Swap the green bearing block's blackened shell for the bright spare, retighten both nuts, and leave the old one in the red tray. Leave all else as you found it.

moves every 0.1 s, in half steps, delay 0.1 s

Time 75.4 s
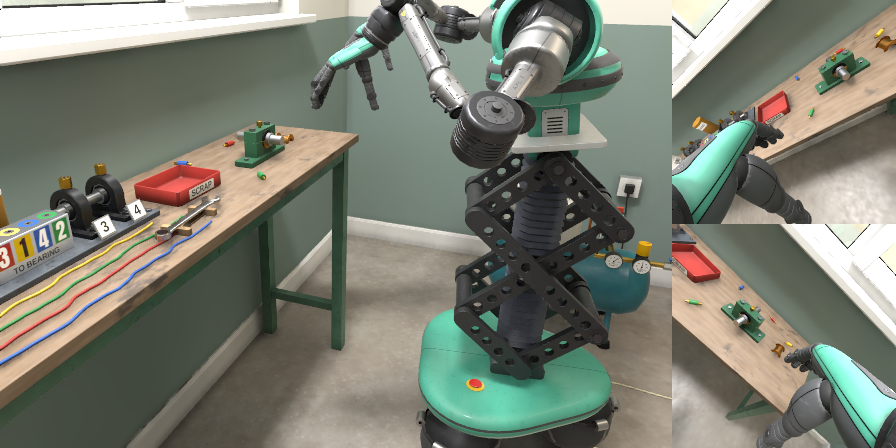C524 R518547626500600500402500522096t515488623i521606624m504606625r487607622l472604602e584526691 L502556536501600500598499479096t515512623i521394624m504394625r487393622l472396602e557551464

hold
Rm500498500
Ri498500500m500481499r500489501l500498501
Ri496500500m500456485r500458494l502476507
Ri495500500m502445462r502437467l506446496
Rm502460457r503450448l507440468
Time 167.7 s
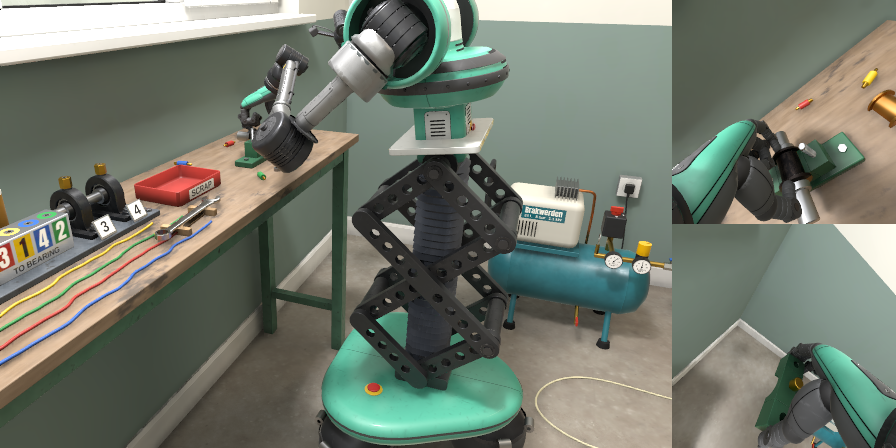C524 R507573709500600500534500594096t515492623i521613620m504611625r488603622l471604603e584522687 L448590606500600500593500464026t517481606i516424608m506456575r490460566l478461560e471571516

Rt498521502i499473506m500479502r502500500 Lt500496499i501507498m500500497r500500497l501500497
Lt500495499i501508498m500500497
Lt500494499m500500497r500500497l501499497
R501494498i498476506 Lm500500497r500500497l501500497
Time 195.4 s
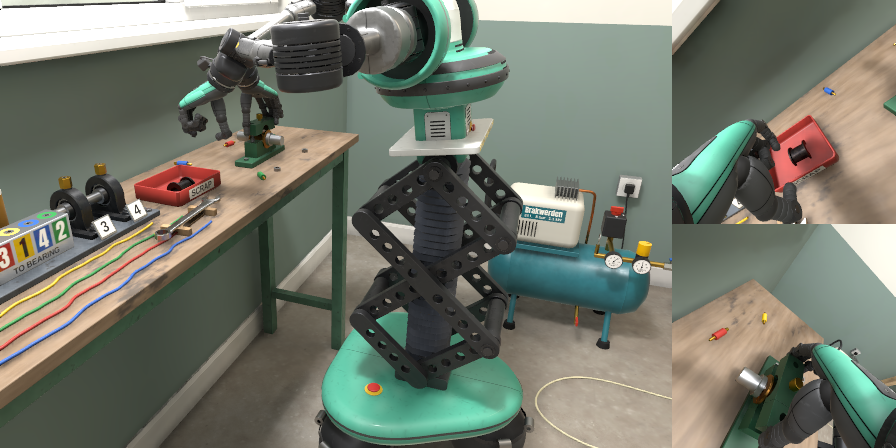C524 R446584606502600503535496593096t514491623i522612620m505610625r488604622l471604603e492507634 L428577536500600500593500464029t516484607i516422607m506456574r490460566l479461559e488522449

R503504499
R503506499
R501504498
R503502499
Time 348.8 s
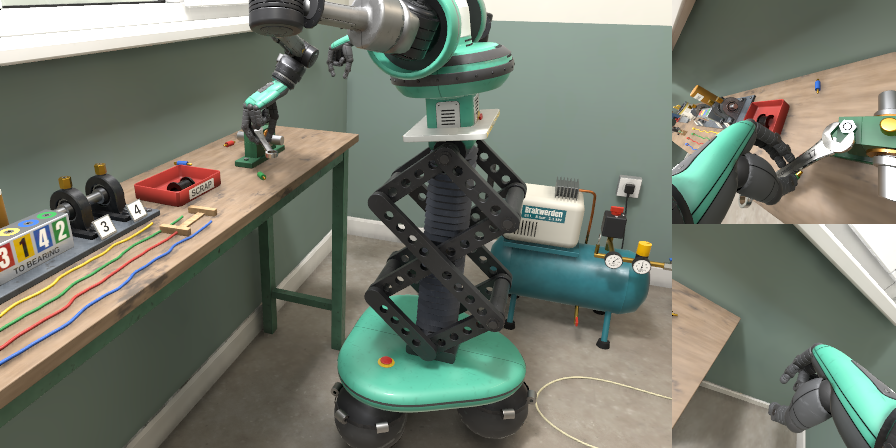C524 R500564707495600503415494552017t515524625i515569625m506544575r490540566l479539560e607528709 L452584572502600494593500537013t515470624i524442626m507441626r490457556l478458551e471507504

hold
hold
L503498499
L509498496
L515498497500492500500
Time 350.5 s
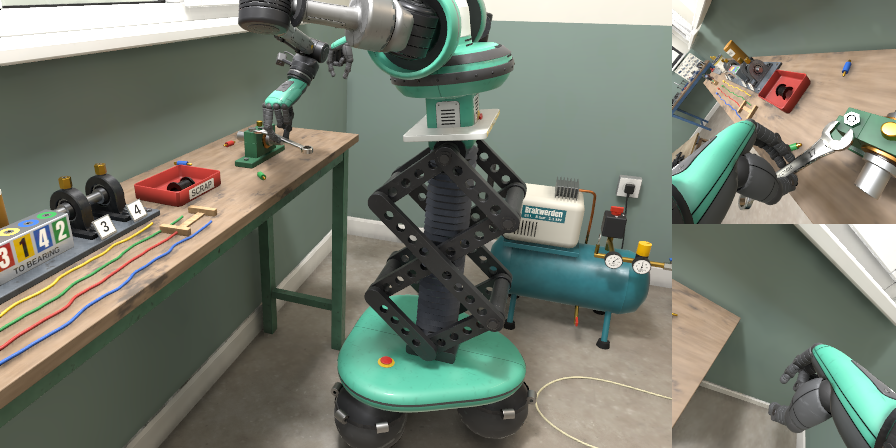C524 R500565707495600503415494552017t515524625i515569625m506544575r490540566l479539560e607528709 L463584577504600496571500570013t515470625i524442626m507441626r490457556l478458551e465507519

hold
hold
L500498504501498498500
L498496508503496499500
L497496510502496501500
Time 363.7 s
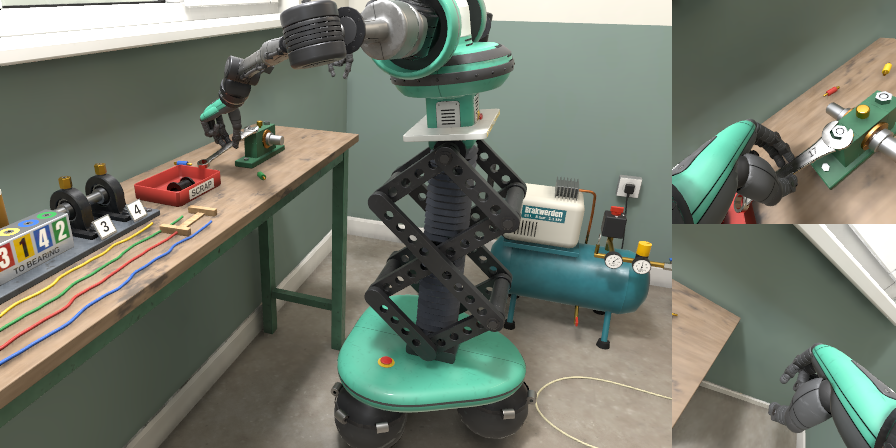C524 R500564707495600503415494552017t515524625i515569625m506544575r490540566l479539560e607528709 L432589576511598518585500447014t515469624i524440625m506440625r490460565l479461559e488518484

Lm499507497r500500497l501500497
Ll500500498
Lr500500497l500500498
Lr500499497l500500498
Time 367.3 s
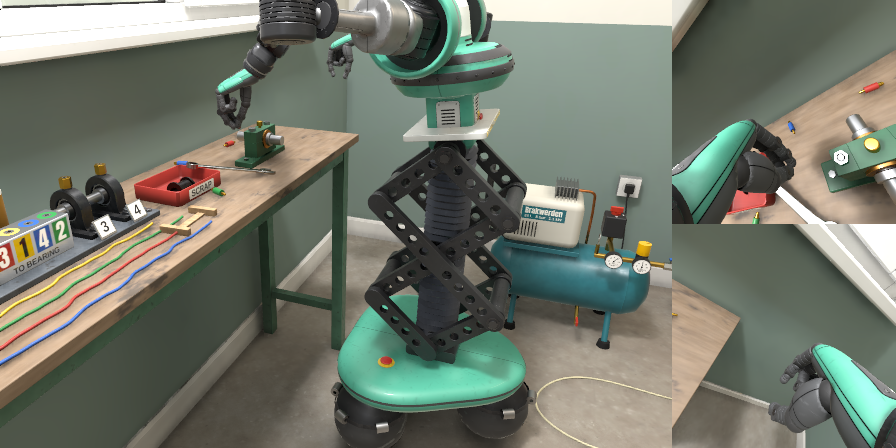C524 R500565707495600503415494552017t515524625i515569625m506544575r490540566l479539560e607528709 L436578579499600494599500485000t515457624i523448625m506450625r490460563l479461557e477510495

Li500502499r500499498l500499498
hold
L500498500
L501500498500502500500
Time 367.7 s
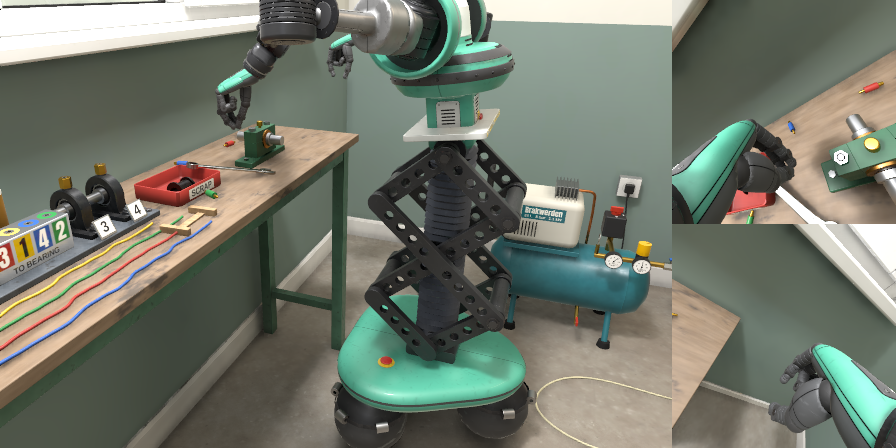C524 R500564707495600503415494552017t515524625i515569625m506544575r490540566l479539560e607528709 L436578579499600494599500485000t515458624i524449625m507449625r490459560l479460554e477510495

L501502494499508502500l500500501
L501508489498520503500
L505514482495534504500
L506518476495542504500
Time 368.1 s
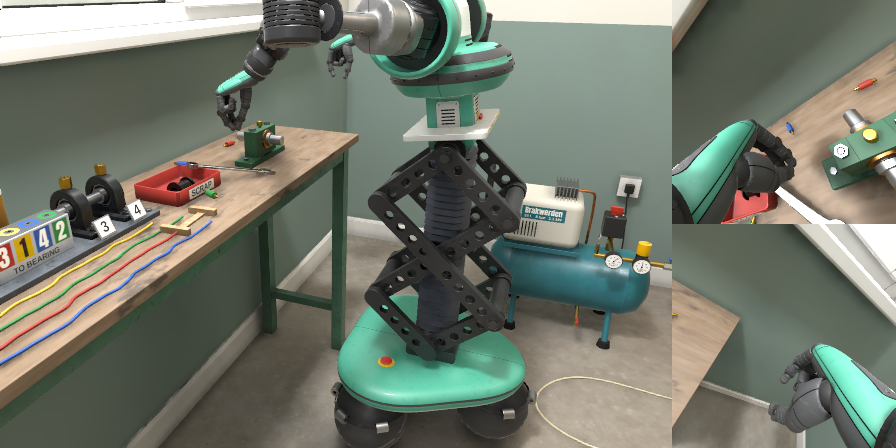C524 R500564707495600503415494552017t515524625i515569625m506544575r490540566l479539560e607528709 L436579578497600493597501474000t515458624i524449625m507449625r490459560l479460555e479511493

L507520472494548506500
L507520472494550506500
L507520472494550506500
L505520471494550506500
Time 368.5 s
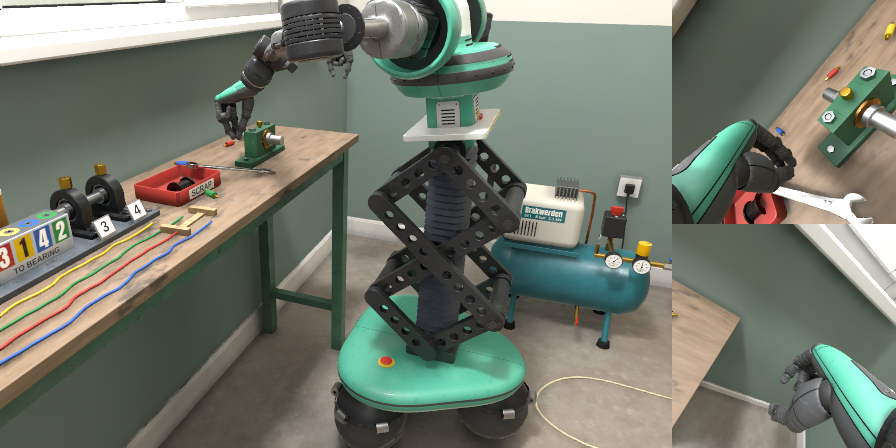C524 R500564707495600503415494552017t515524625i515569625m506544575r490540566l479539560e607528709 L438583572491599491582502443000t515458624i524449625m507449625r490459560l479460555e488516484

L505522471494550506500
L506520473494544506500
L505514480497532505500
L502508488498524503500
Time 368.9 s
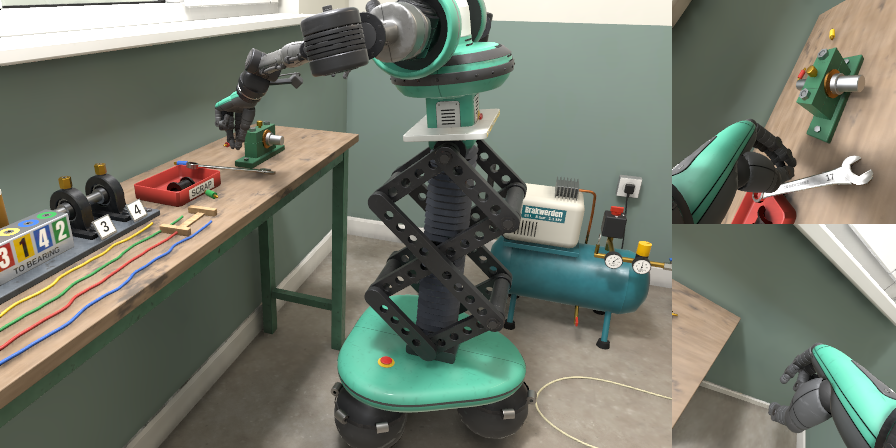C524 R500564707495600503415494552017t515524625i515569625m506544575r490540566l479539560e607528709 L439588566485598491558502419000t515458624i524449625m507449625r490459560l479460555e497520478

L501506489497518501500
L501504494497512501500
L501504498
hold
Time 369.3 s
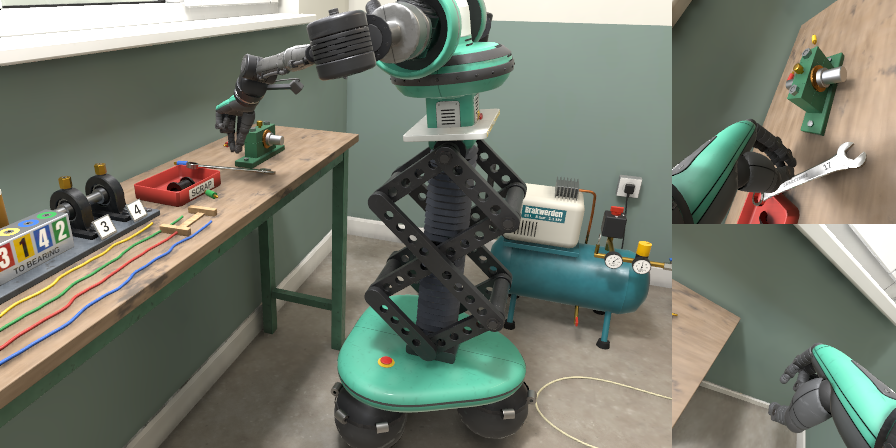C524 R500564707495600503415494552017t515524625i515569625m506544575r490540566l479539560e607528709 L439589565482598492548501413000t515458624i524449625m507449625r490459560l479460555e499521476

hold
hold
L501500503
L503500506 B500502500
L505500512 B500505500
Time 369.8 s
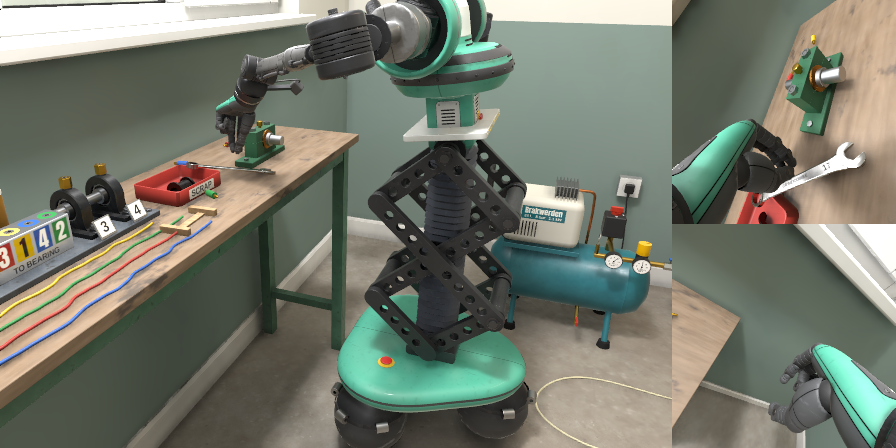C524 R500564707495600503415494552017t515524625i515569625m506544575r490540566l479539560e607528709 L439589565483598491549501413000t515458624i524449625m507449625r490459560l479460555e499521476

L506500515 B500509500
L506500517 B500511500
L509500521m499502499 B500513500
L510500526 B500514500
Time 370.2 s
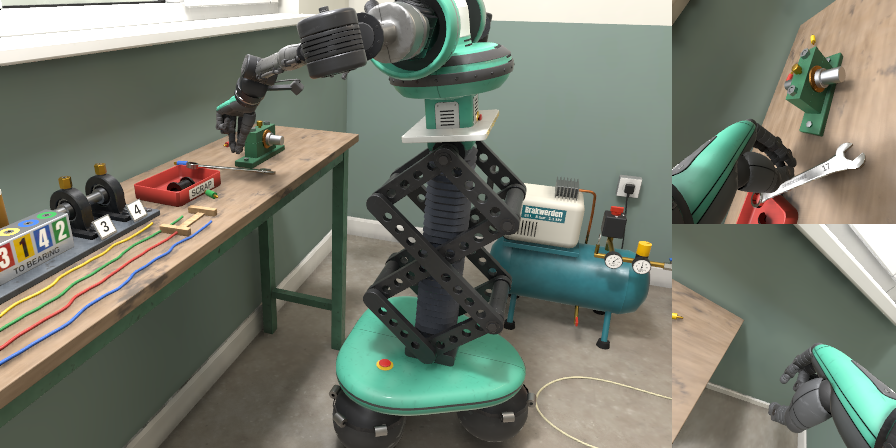C524 R498564703495600503415494552017t515524625i515569625m506544575r490540566l479539560e605528705 L439589565482598491549501413000t515458624i524449625m506449625r490459560l479460555e494520474

L512500527 B500515500
L510500526 B500514500
L509500521 B500512500
L508498518 B500510500
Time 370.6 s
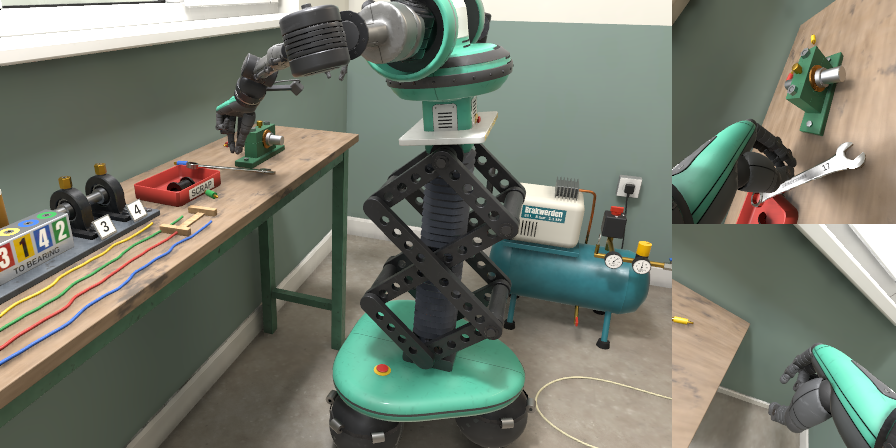C524 R496564698495600503415494552017t515524625i515569625m506544575r490540566l479539560e603528700 L439589565482598491549501413000t515457624i524449625m506449625r490459560l479460555e489519472

L506498515 B500507500
L504498509 B500504500
hold
hold
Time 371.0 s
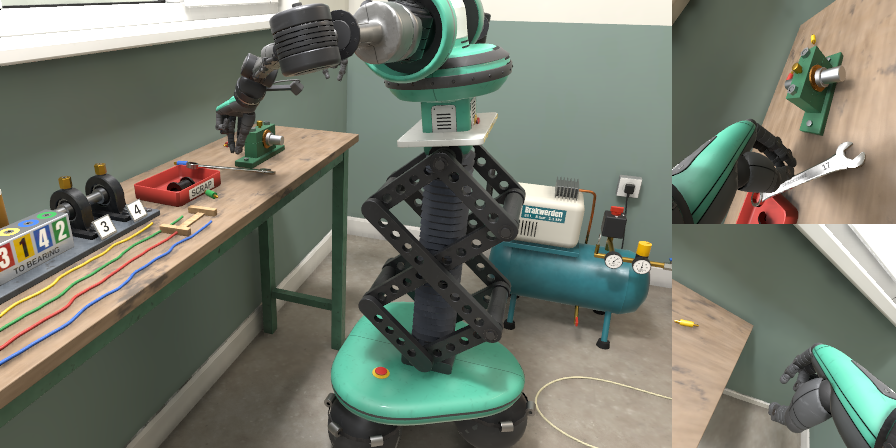C524 R495564695495600503415494552017t515524625i515569625m506544575r490540566l479539560e602528697 L439589565482598491549501413000t515457624i524449625m506449625r490459560l479460555e486519470

L500500500
hold
hold
hold
L501504498498502499500
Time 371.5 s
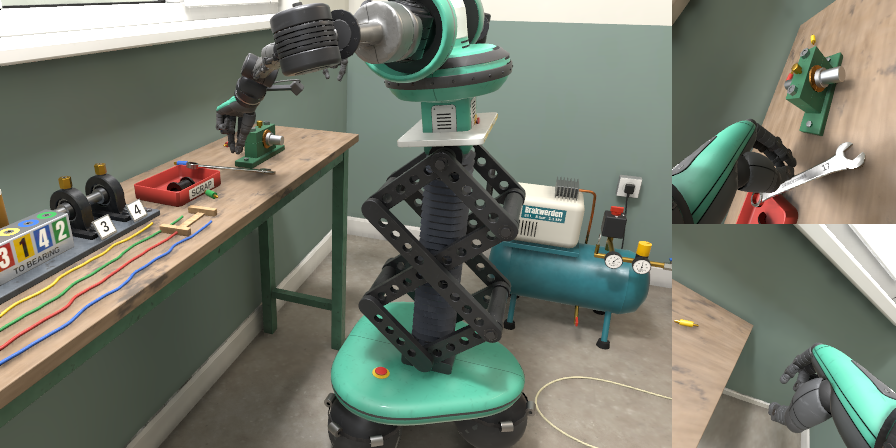C524 R495564695495600503415494552017t515524625i515569625m506544575r490540566l479539560e602528697 L439589565482598491549501413000t515457624i524449625m506449625r490459560l479460555e486519470

L500510496497506498500
L499518493495508497500
L499522493493510496500
L499520493493510496500
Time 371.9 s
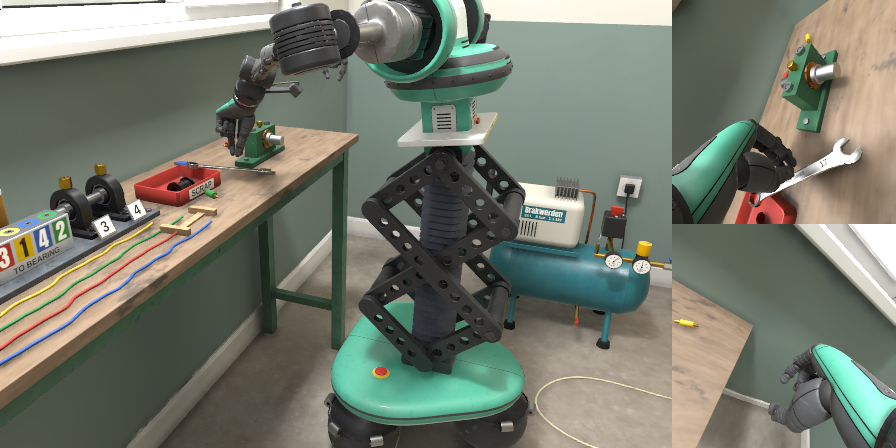C524 R495564695495600503415494552017t515524625i515569625m506544575r490540566l479539560e602528697 L439591564483598490546499411000t515457624i524449625m506449625r490459560l479460555e485519471

L498514495494508499500
hold
hold
hold
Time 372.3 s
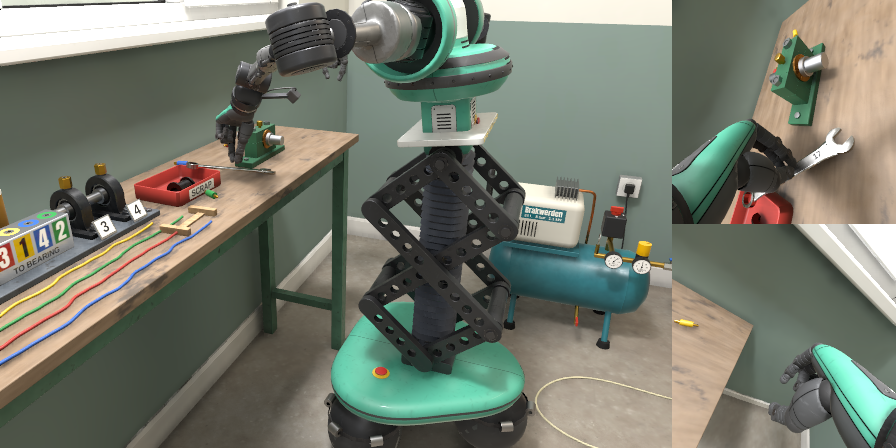C524 R495564695495600503415494552017t515524625i515569625m506544575r490540566l479539560e602528697 L439595563484598487540494409000t515457624i524449625m506449625r490459560l479460555e484519472

L499506497
L497512496
L497514498
L498512499
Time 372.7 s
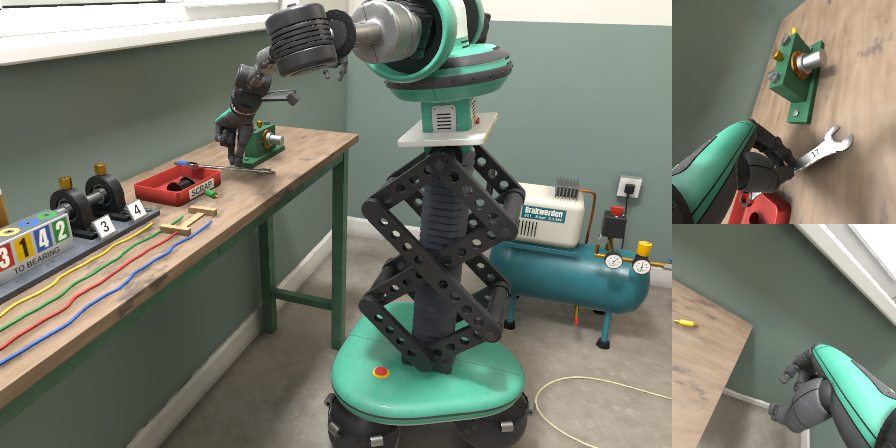C524 R495564695495600503415494552017t515524625i515569625m506544575r490540566l479539560e602528697 L439596562484598487541494409000t515457624i524449625m506449625r490459560l479460555e484519472

L498510499
hold
hold
L500504500
hold
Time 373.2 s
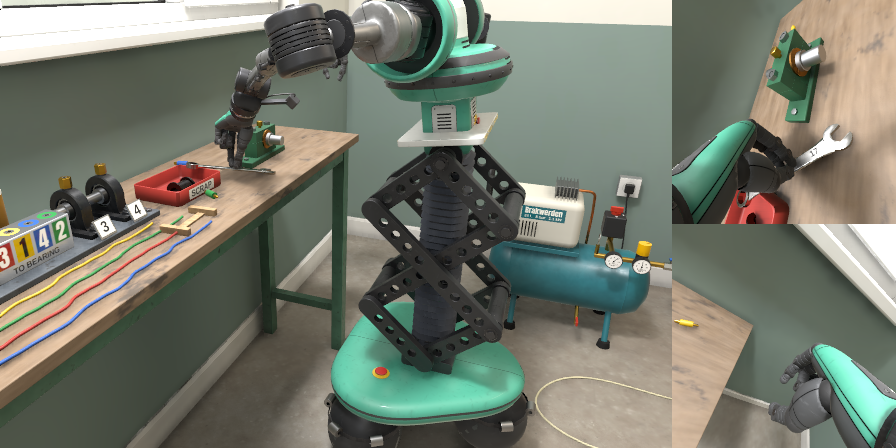C524 R495564695495600503415494552017t515524625i515569625m506544575r490540566l479539560e602528697 L438598562484598487541494409000t515458624i524449625m506449625r490459560l479460555e483519472

hold
L501498498
L501494498t500501499i500496500m501497500r500500501l500501501
L500494500t500511500i501490501m501488501r500500502l500501503
Lt500518500i500484500m501482501l500501504
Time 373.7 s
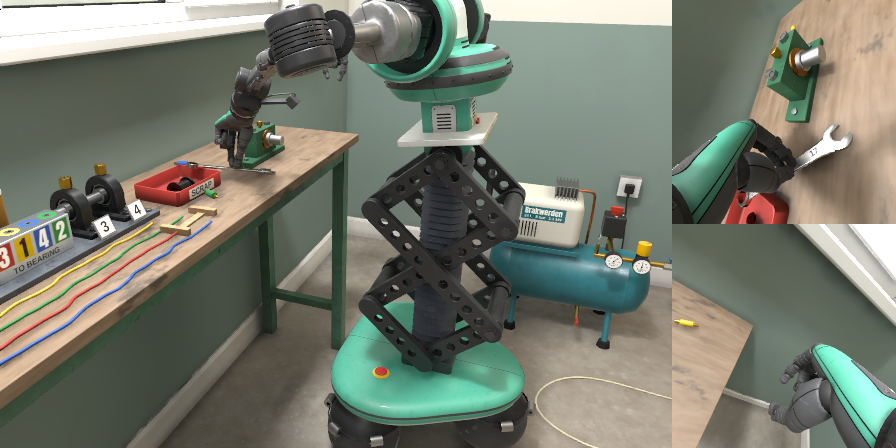C524 R495565695495600503415494552017t515524625i515569625m506544575r490540566l479539560e602528697 L438597562484598487541494409000t515458624i524448625m506449625r490459561l478460555e484519472

Li500486500m500485500r500500502l501501503
Lr500500502l501500502
Lr500500502
Lr500500502
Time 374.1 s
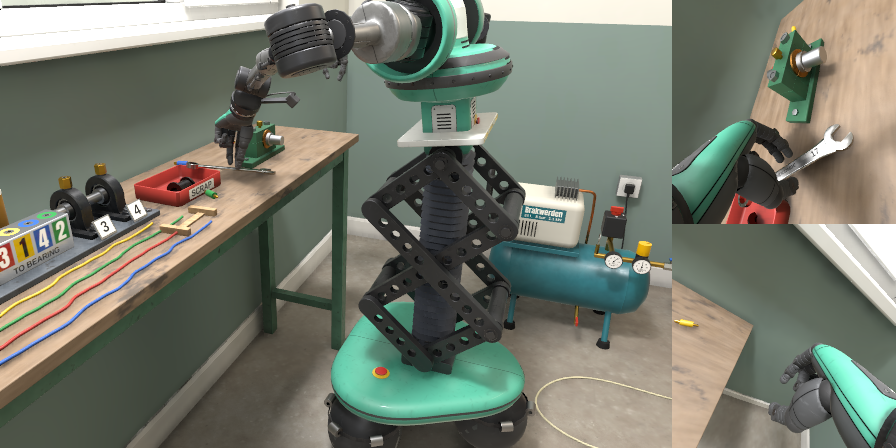C524 R495564695495600503415494552017t515524625i515569625m506544575r490540566l479539560e602528697 L438597562484598487541494409028t515475624i524432625m506431625r490459564l479461559e484519472

L500504500
L500508500
L498510499
L497512498
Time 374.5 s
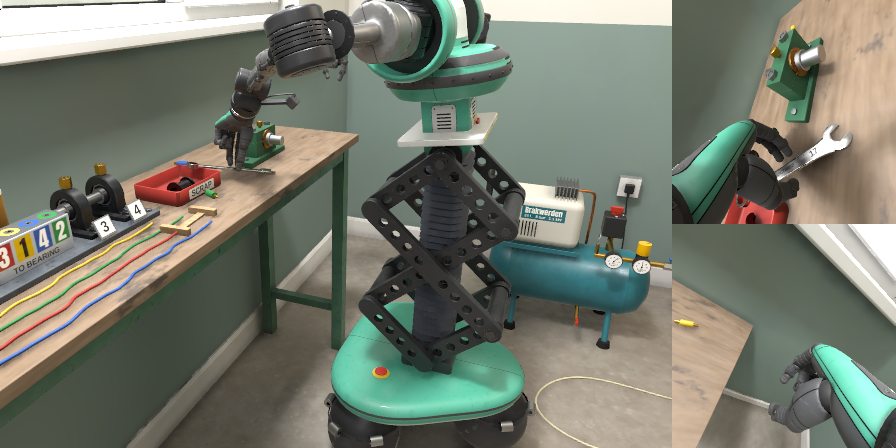C524 R495564695495600503415494552017t515524625i515569625m506544575r490540566l479539560e602528697 L438598562484598487541494409030t515476624i524431625m506430625r490459565l479461560e483519472

L497512498
L499510497
hold
hold
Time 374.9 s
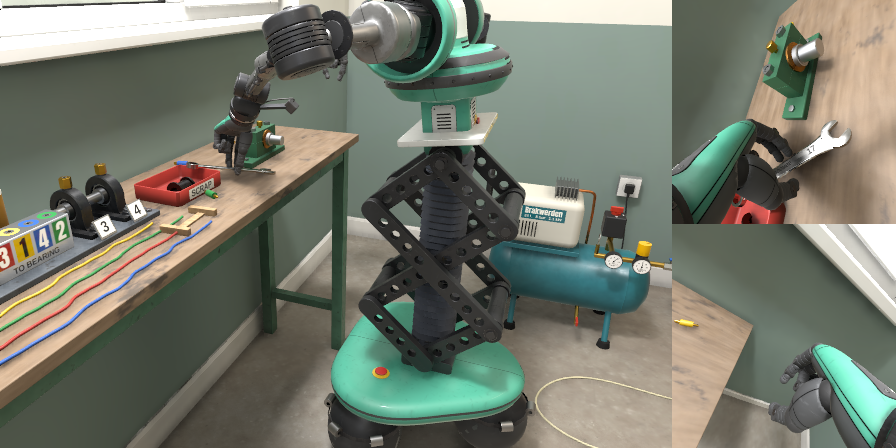C524 R495564695495600503415494552017t515524625i515569625m506544575r490540566l479539560e602528697 L438601562484598487541494409030t515476624i524431625m506430625r490459565l479461560e483520472

L500500500
hold
Lt500497500i500502500m500503500
Lt500495500i500505500m500505500
Lm500505500
Lt500496500i500505500m500505500
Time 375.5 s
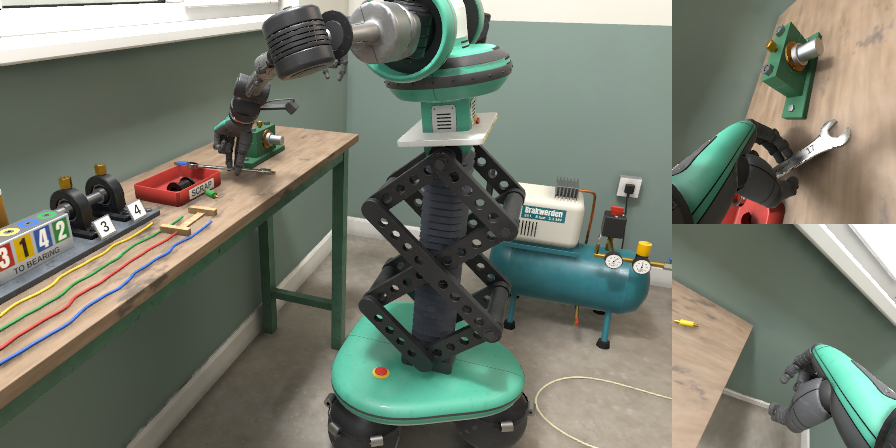C524 R495564695495600503415494552017t515524625i515569625m506544575r490540566l479539560e602528697 L438601562484598487541494409023t515472624i524434625m506434625r490459565l479461560e483520472

Lt500496500i500505500m500505500
Li500505500m500501500
Lt500496500i500506500m500499500
Lt500498499i499502499m500502499
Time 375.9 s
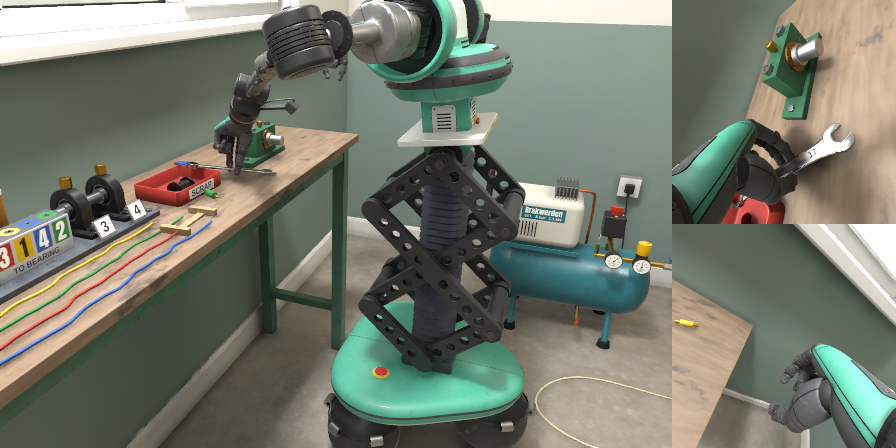C524 R495564695495600503415494552017t515524625i515569625m506544575r490540566l479539560e602528697 L438601562484598487541494409016t515469624i524439626m506437626r490459565l479461560e483520472

Lt501491497i499504498m500506498r500500499l500500498
Lt501486495i498506497m500508497r500500497l500500497
Lt502485495
Li499507498m499507498r500500497l501500497
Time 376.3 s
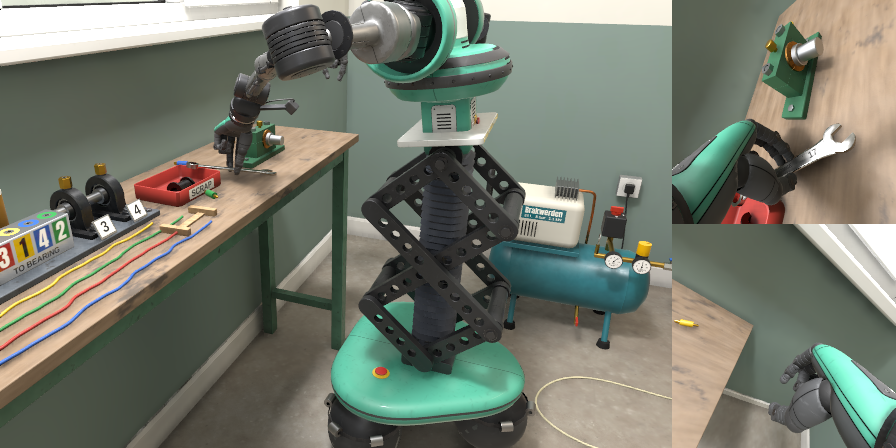C524 R495564695495600503415494552017t515524625i515569625m506544575r490540566l479539560e602528697 L438601562484598487541494409013t515468624i524440625m507439625r490459563l479461558e483520472

Lm499507497r500500497
Lt501487496l501499498
Lr500500497l500500498
hold
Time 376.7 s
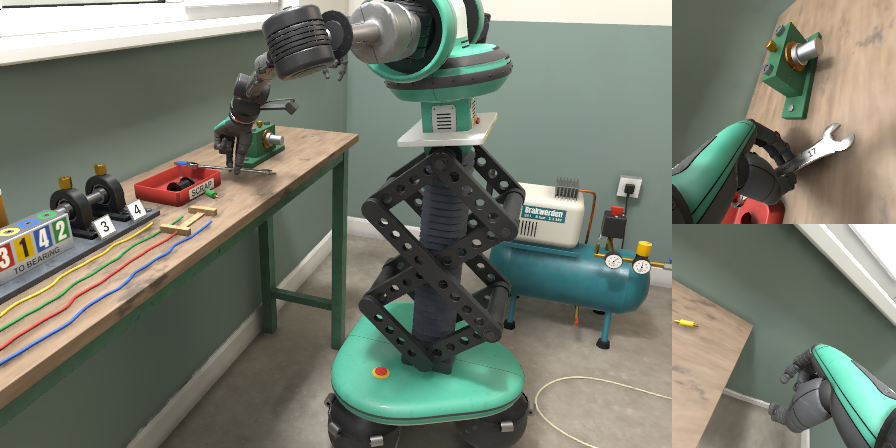C524 R495564695495600503415494552017t515524625i515569625m506544575r490540566l479539560e602528697 L438601562484598487541494409013t515467624i524440625m506439625r490459560l479460555e483520472

L500496500r500499497l500500498
L500494500
L500492500
L500492500r499499499l500499499
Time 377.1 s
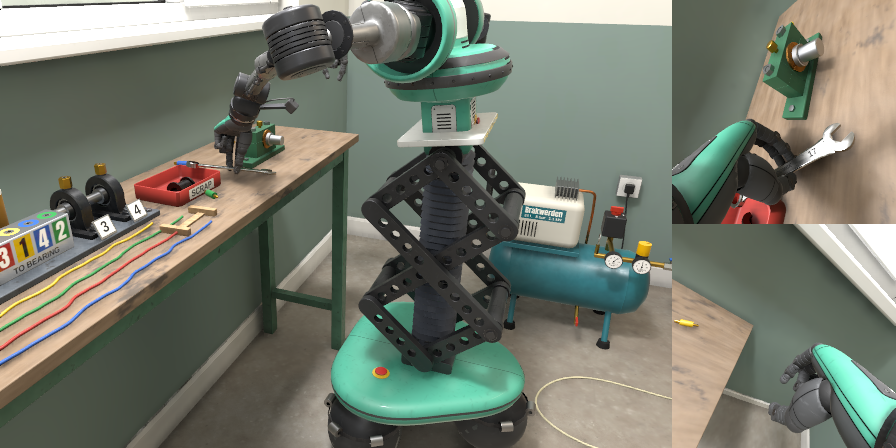C524 R495564695495600503415494552017t515524625i515569625m506544575r490540566l479539560e602528697 L438600562484598487541494409013t515467624i524440625m506439625r491459557l479460553e483520472

L500492500
L500492500
hold
L500496500r500499499l500499499
